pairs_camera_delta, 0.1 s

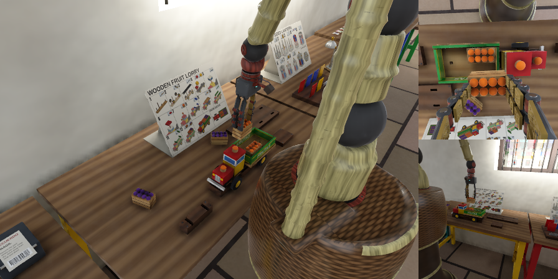R 129 -71 1133, -5 78 62, -64 45 -62, 63. Base. Camera 871, 4 -78 -62

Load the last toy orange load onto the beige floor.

position x=+13 y=+13 z=+24 rotation rx=+0.1 ry=+0.4 rz=-0.1 grip=-8 | base forward=+0 left=+0 turn_left=+0.0
